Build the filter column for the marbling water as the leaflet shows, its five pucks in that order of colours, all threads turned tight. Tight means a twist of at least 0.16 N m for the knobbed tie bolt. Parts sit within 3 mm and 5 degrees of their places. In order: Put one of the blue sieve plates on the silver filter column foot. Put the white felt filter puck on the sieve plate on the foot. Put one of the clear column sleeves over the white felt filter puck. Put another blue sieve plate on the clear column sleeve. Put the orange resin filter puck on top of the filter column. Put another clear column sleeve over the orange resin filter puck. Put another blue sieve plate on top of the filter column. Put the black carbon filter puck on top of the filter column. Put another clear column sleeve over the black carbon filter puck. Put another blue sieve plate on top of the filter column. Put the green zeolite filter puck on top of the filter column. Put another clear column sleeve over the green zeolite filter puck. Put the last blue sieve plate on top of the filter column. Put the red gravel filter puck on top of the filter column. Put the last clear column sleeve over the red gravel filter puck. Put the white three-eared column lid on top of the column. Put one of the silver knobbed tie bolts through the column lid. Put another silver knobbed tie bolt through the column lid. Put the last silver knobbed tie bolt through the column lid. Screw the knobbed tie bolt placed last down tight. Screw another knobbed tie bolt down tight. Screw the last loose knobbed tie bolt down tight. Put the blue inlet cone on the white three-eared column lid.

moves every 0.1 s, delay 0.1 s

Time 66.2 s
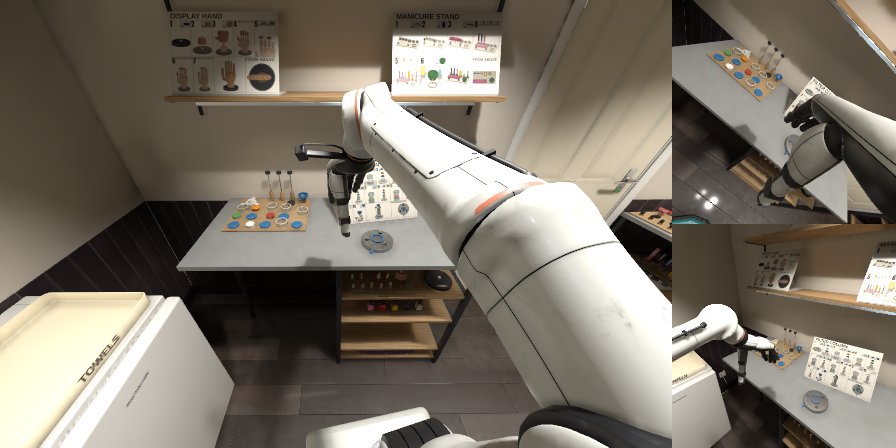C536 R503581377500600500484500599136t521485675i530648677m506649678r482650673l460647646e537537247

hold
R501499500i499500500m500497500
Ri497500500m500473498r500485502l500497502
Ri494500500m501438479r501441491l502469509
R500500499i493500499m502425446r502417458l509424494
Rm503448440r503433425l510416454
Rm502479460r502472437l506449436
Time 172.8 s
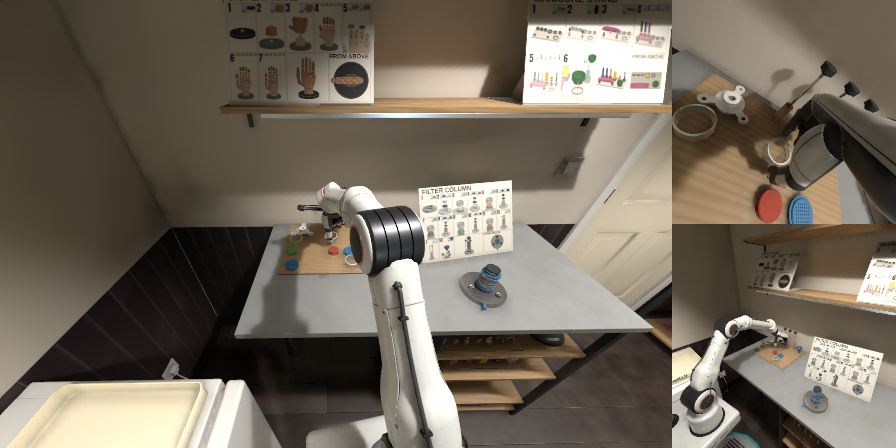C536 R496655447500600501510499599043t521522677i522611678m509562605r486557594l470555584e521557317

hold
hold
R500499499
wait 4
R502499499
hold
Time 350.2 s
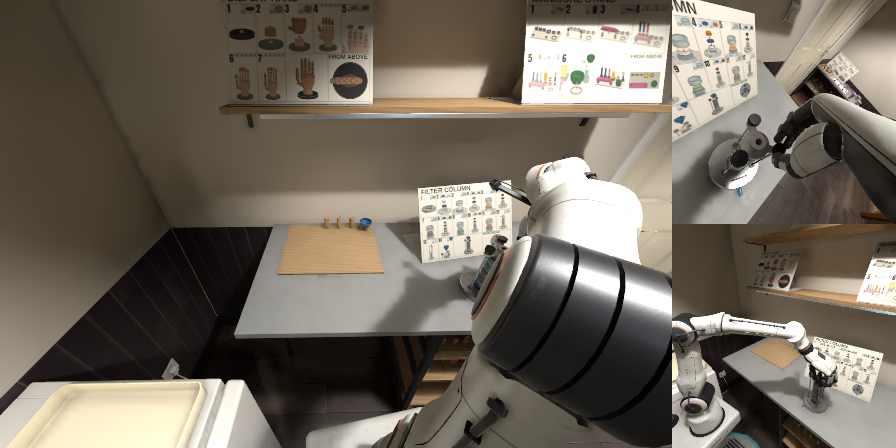C536 R636610367500600501597499525018t521547677i534586678m509587678r486557594l470556585e541537272

R499498501499537499500
R499498501499538500500
R499498501499539500500m500492497
R499498501498539500500i498495498
R499498501498539501500t500506498
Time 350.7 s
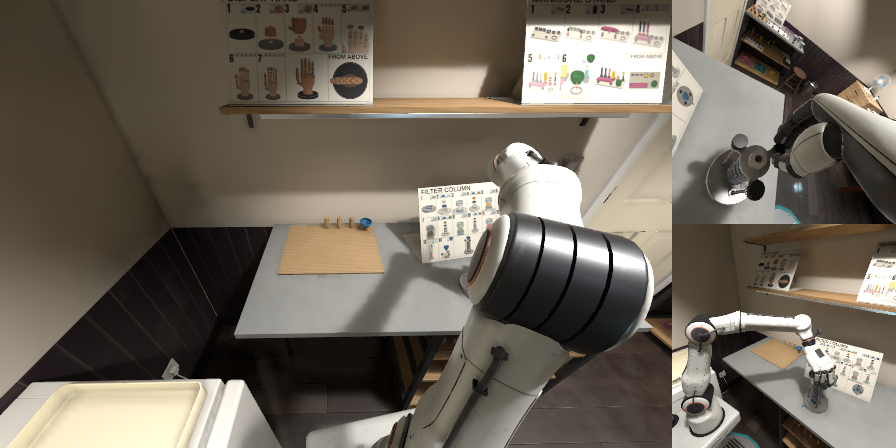C536 R636610368502600501592499462017t521547677i534585678m509585678r486557594l470556585e550542289

R500499501499539501500t501507498
R500501501499538501500m500495497
R500502501499533501500
R500502501499529501500i500498500
R500498501500521501500m500495498
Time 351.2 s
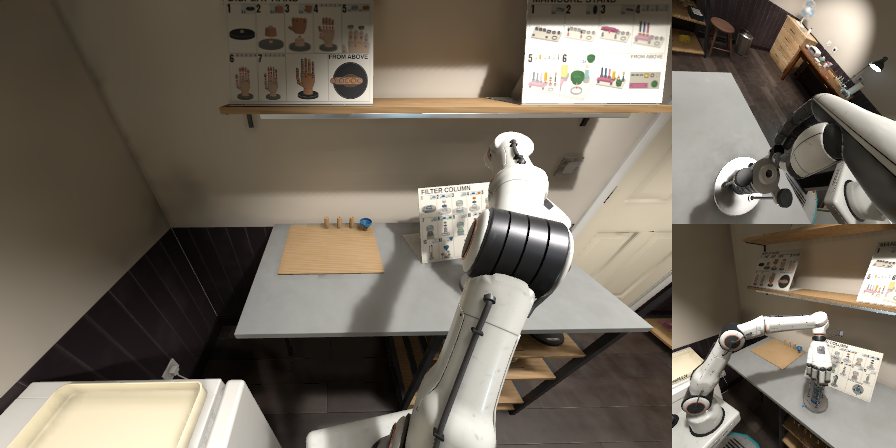C536 R636609368502600499548499412014t520548676i533583677m509584677r486557594l470556585e562555308

R500492501500510501500t502505499i500499500
R499490499500497501500m500495498
R498493499500485501500t500497501i501502501
R498497498500477501500t499495501i501503500m500503501
R498498499500473500500i501503500m500505502
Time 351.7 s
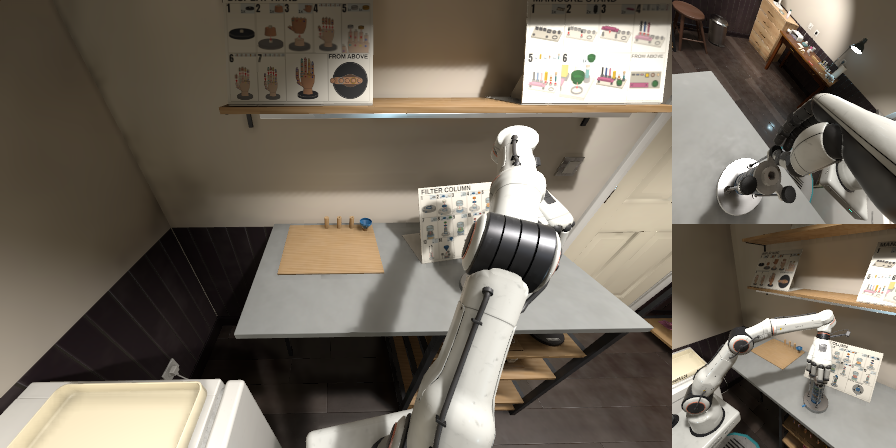C536 R636607368500600499549499413009t522551676i533583678m509580676r486557594l470556585e561553306

R498498499501469499500
R498498498501466499500
R498497498501463499500
R498497498501462499500
R498498498502461499500
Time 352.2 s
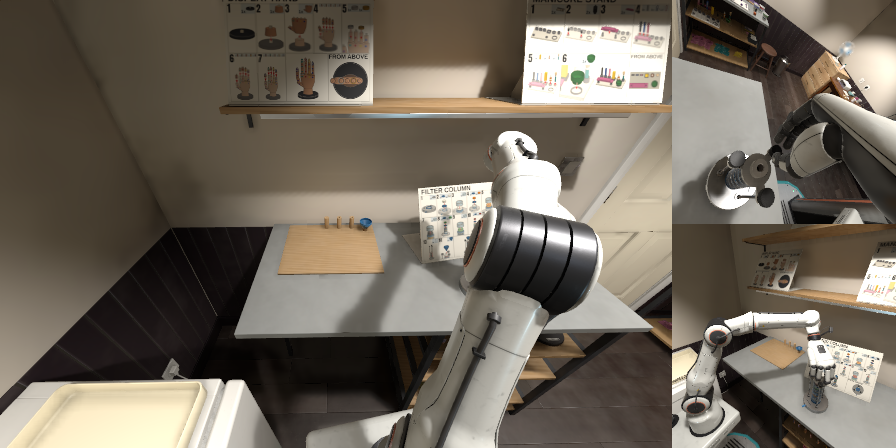C536 R636607368500600498593499464015t521548676i534585678m509585678r486557594l470556585e549541288

R498498498502461500500
R498498497502461500500
R499498497502462499500
R500498498502466499500
R500498498502469499500
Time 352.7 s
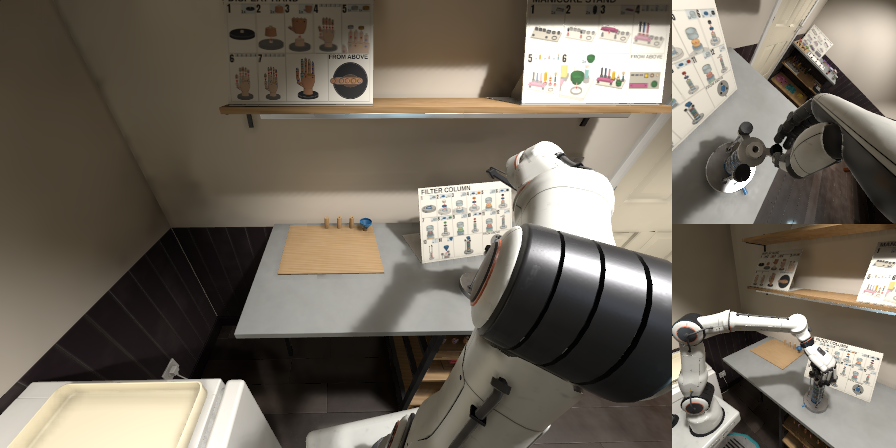C536 R636607368500600499594500534015t521548676i534585678m509585678r486557594l470556585e541537272

R500498498502470500500
R501498498501472500500
R501498498501474500500
R501499499502474500500
R501499499502473500500
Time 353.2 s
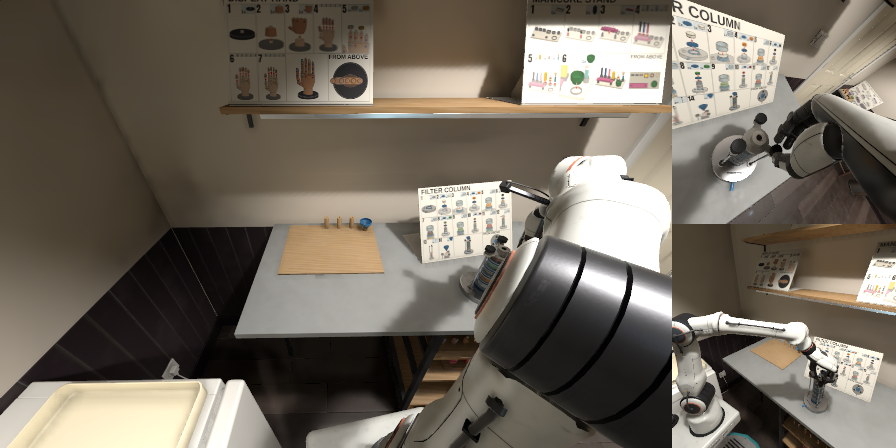C536 R636607367501600499568500573016t521548676i534585678m509585678r486557594l470556585e542537269

R501499499501473501500
R501499499501472501500
R501499499501470501500
R501499499501468501500
R501499499500466501500
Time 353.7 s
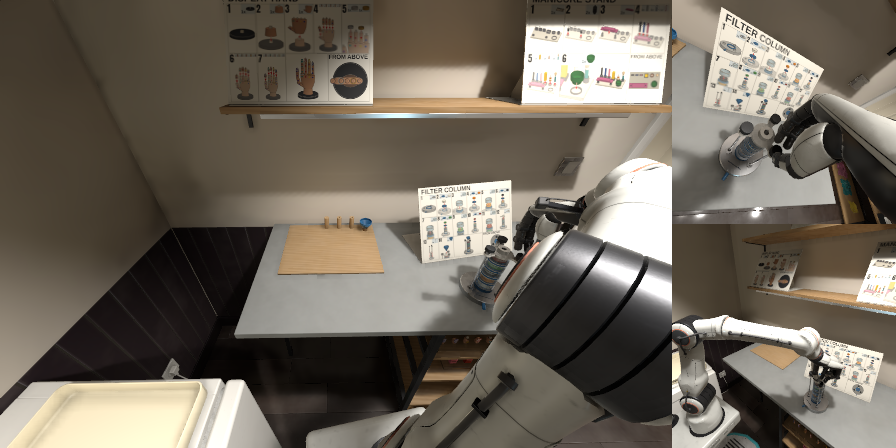C536 R636607367501600501514499599016t521548676i534585678m509585678r486557594l470556585e551539274

R501500499500464501500
R501500500500462502500
R501500500500462502500
R500500500499461502500
R500500500499462501500
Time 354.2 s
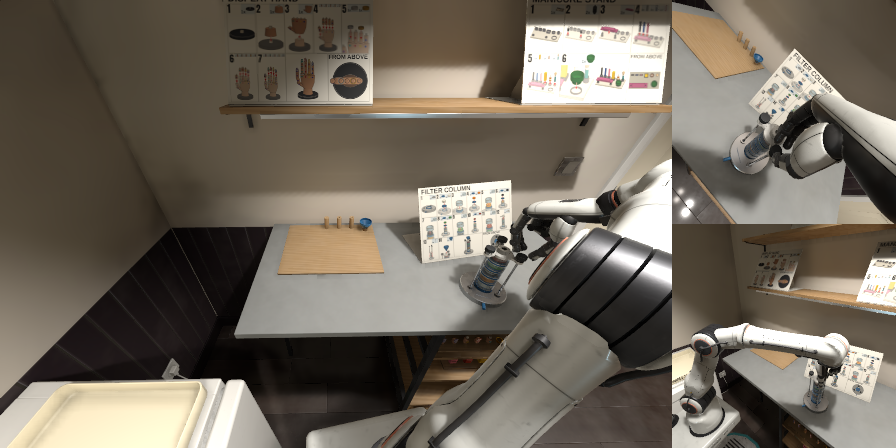C536 R636607367501600502453499588016t521548676i534585678m509585678r486557594l470556585e571548285

R500500501499466502500
R499500501498470502500
R499500500498480502500
R499499500499491501500
R499499499499498501500
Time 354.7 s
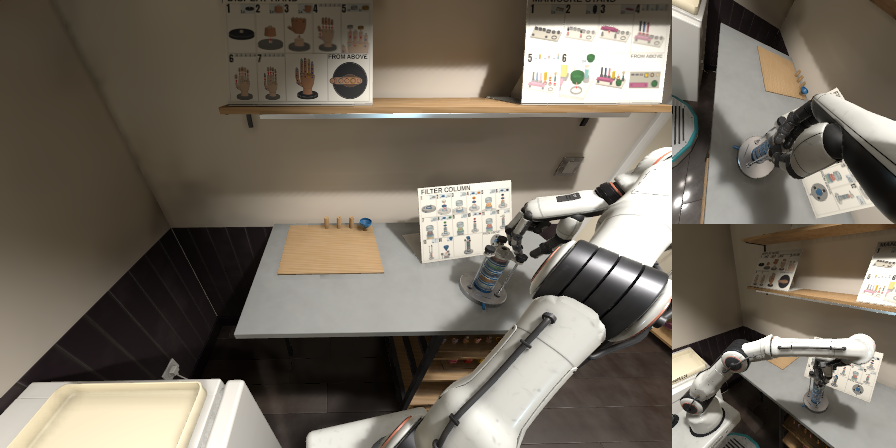C536 R637607367500600501415499553016t521548676i534585678m509585678r486557594l470556585e584561296

hold
hold
hold
R498506500
R498511500500502500500
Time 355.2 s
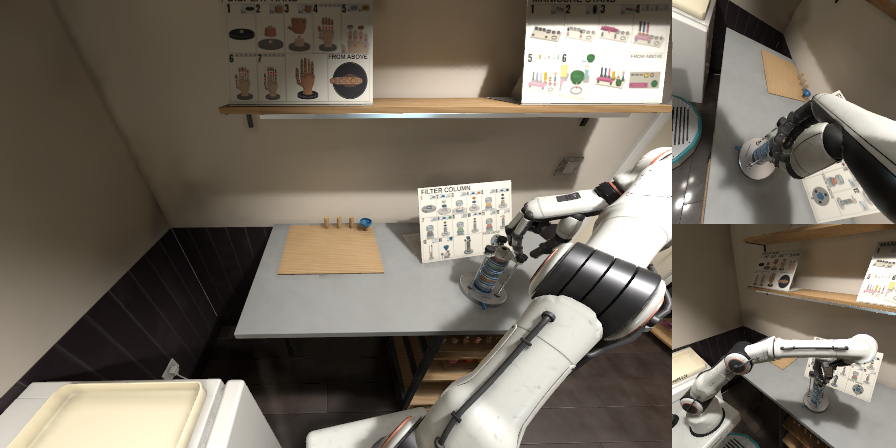C536 R637607367499600500415499553016t521548676i534585678m509585678r486557594l470556585e584561296

R499509499500513500500
R499502498500524499500
R498500498501531499500i499499500
R498500498502536499500t501502500m500499500
R499499498502539499500t502503500
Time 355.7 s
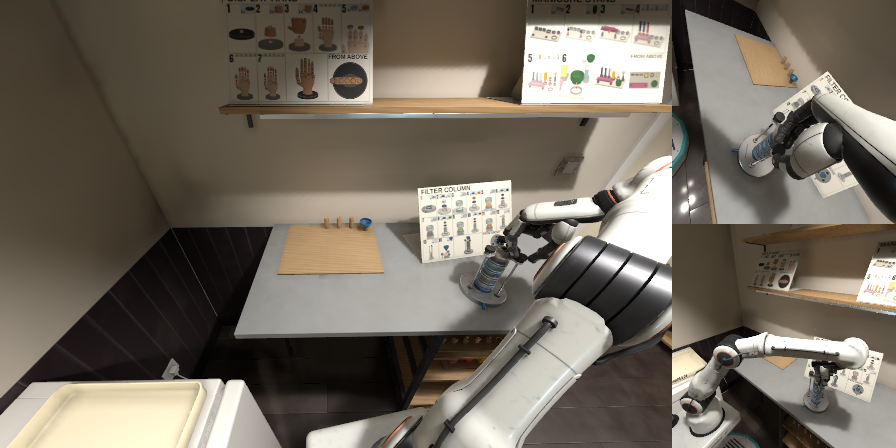C536 R636610367498600499440500580019t520546677i534586678m509586678r486557594l470556585e573549287

R498498498502540498500m500498500
R498498498501539498500t502504499
R498498498501538498500i500498500m500497499
R498498499502536498500
R498498499502533498500t501504499m500496499
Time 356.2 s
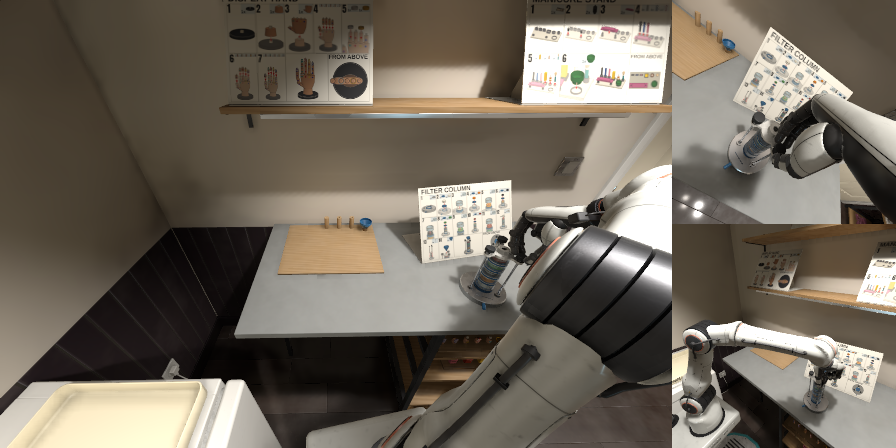C536 R636610367498600500514500599019t521546677i534586678m509587679r486557594l470556585e553539275

R498498499501531498500m499496498
R498498499500528498500t501505499i500497499m499495498
R498498499500526498500
R498498499500526498500i499497499
R498498500500526499500t501505499m500494498
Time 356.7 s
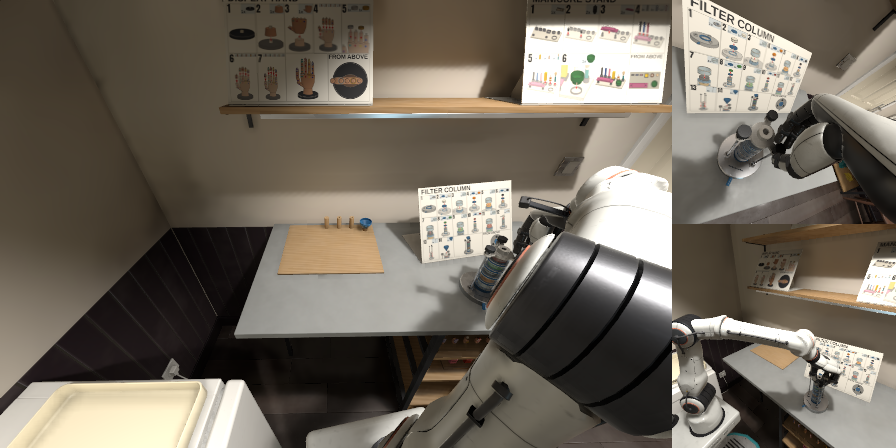C536 R636610367499600501559500581018t521547677i534586678m508587679r486557594l470556585e542537269

R498498500500526499500
R498498500499526499500m500494497
R497498500499527499500i499496499m500494497
R498498500499529499500m500493497
R498498500499532499500
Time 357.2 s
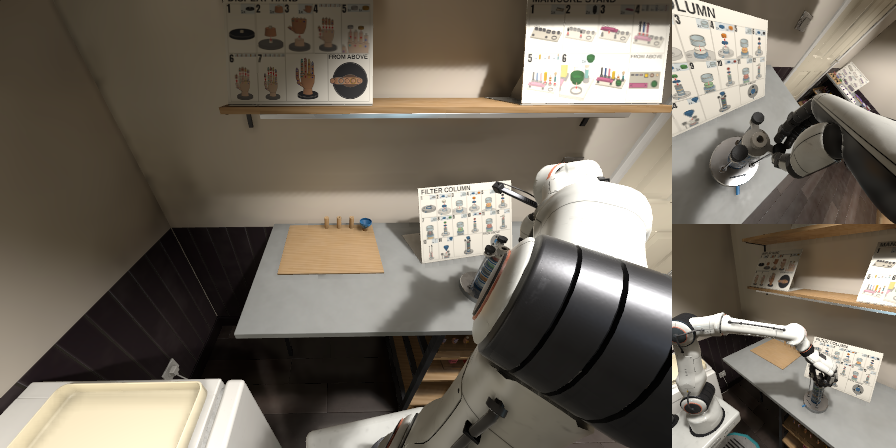C536 R636611367500600501593500537018t522548677i534586679m509587679r486557594l470556585e541537270

R498498501499536499500m500492497
R499498501499538499500t500505498i499495498
R499498501499538499500
R499498501499539500500i499495498m500492496
R499497501499539500500m500492496
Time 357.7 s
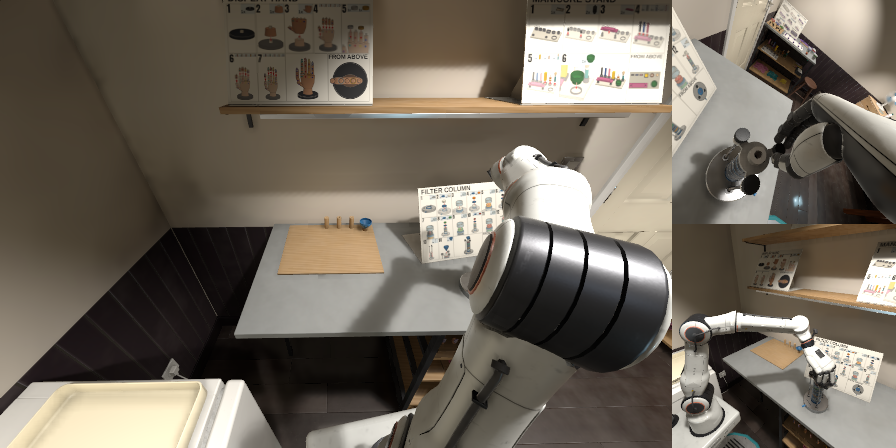C536 R636611368502600501597499475018t522547677i534586678m509586678r486557594l470556585e548540285

R499497501499539500500t500506499i499495499
R499498501499539501500m500492497
R499500501499537501500
R500502501499532501500t501505499
R500502501499529502500i500498499m499494498
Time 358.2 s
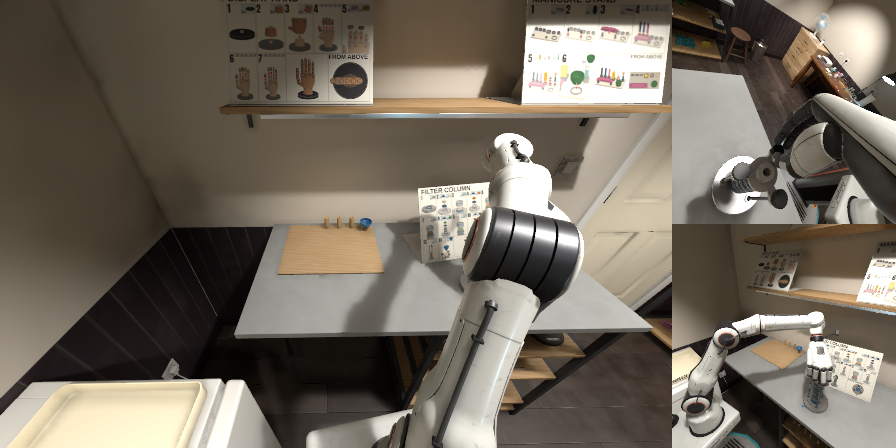C536 R636609368502600500557499418014t521549676i533583678m510584677r486557594l470556585e560552305

R500499501499522502500
R500493501500510501500t501504499i500499500
R499490500500497501500i500501500
R498492499500484501500t500498500i500503501
R498497498500477500500t500496501i501503501m500502501
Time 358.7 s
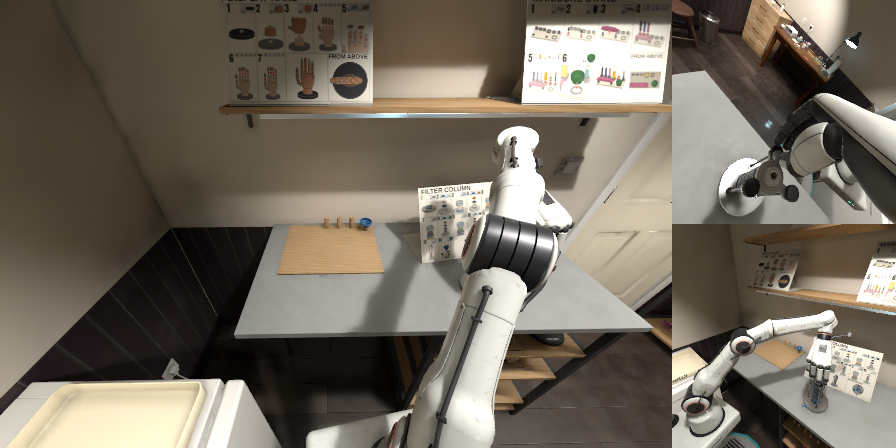C536 R636607368500600499541499409007t522553675i533582677m509579676r486557594l470556585e563556309

R498498498501479499500t500496501m500506502
R498498499501489499500t500497501i500501500
Rm500503501
hold
R499499499500500500500
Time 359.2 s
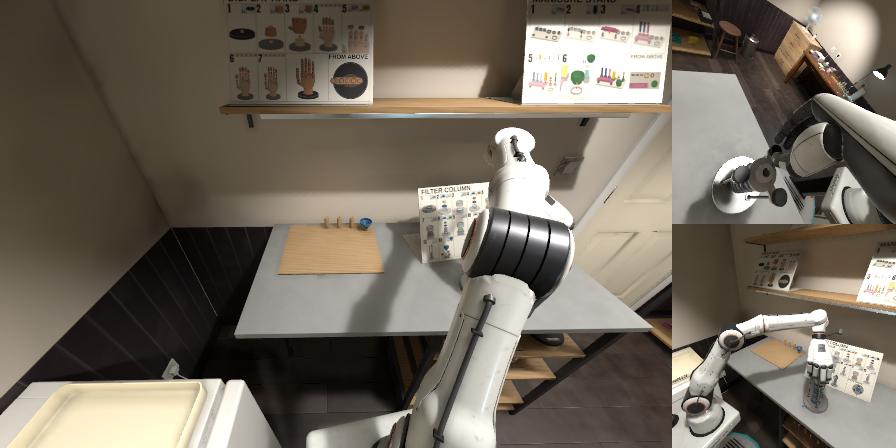C536 R636607368501600499561499421016t521548677i533585678m509585678r486557594l470556585e558550303

hold
R500499499
R500499499501491500500
R499499498500476500500
R498498497500466500500
R498498498501462500500
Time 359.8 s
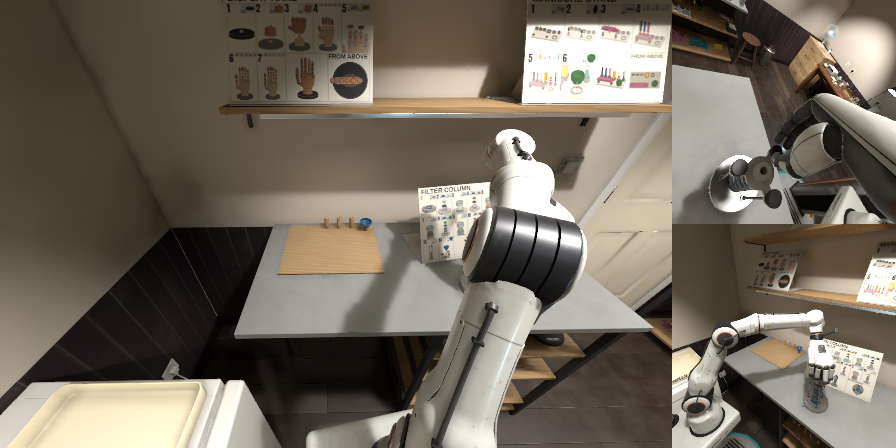C536 R636607368500600498582499443016t521548677i533585678m509585678r486557594l470556585e553545295

R498498498501461500500
R498498498501461499500
R499498498502460499500
R499498497502461500500
R499498497502463499500
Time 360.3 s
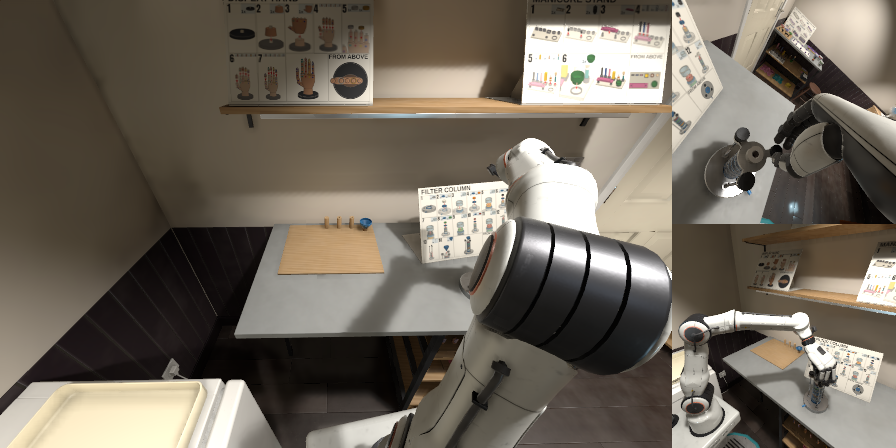C536 R636607368500600498599500513016t521548677i533585678m509585678r486557594l470556585e543538275

R500498498502467499500
R500499498502470500500
R500499498502471500500
R501499498502473500500
R501498498501474500500
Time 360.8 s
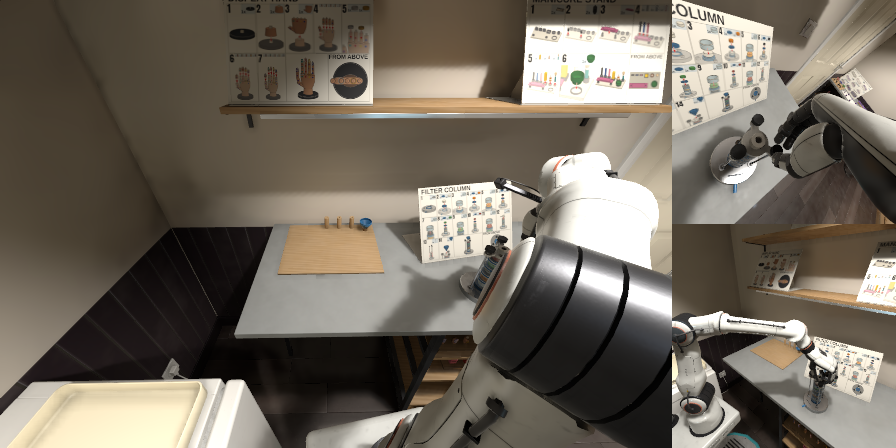C536 R636607367500600500573500568016t521548677i533585678m509585678r486557594l470556585e541536269

R501499498501474500500
R501499499501473500500
R501500499501473500500
R501500499501471501500
R501500499501470501500
